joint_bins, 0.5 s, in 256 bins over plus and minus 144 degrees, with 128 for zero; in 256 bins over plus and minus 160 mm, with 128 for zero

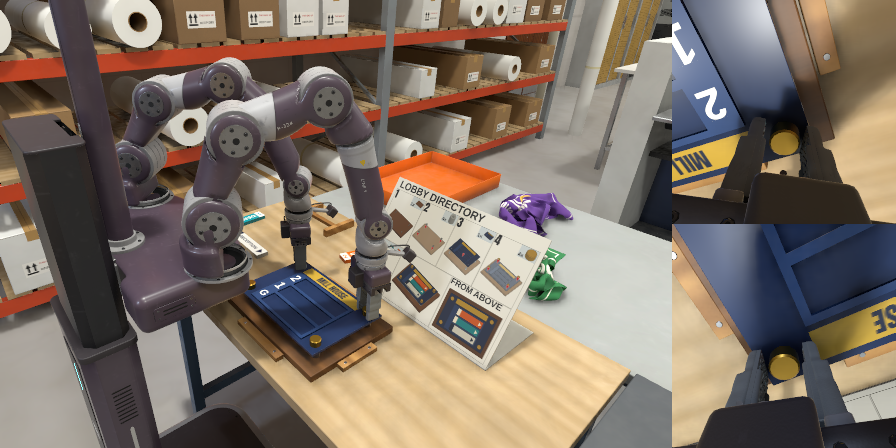R joints 27 19 39 106 0 16 167, 338 -331 66, 0 0 -100, 24 97 0, 32. L joints -44 28 34 92 0 25 -167, 337 -76 67, 0 -1 -100, 50 86 0, 32. Torso joints 732. Base. Camera -256 -897 714, 58 67 -47, 76 -65 2

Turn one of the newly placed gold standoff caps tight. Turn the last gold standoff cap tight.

128 128 128 128 128 128 82 87 128 128 128 128 128 128 175 87 128 128 128 128
